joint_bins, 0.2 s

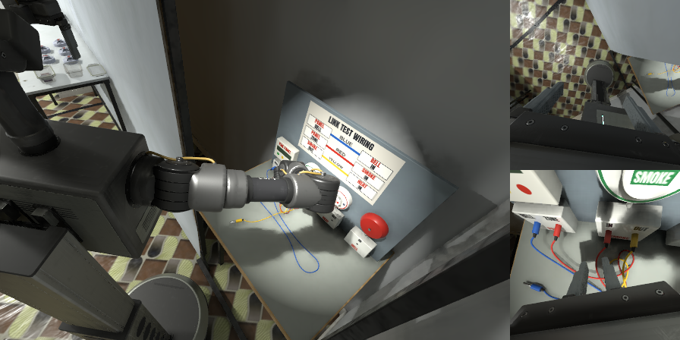R joints 55 73 -88 94 -33 -31 123, 499 -576 953, 46 -21 -87, -41 -91 0, 26. L joints 167 18 -119 104 -77 70 164, 356 168 1539, 0 0 -100, 0 -100 0, 110. Torso joints 921. Base. Camera -262 -444 1842, 69 3 -72, 13 -99 9

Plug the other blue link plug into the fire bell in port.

129 123 128 134 134 141 86 60 128 128 128 128 128 128 128 255 128 128 128 128
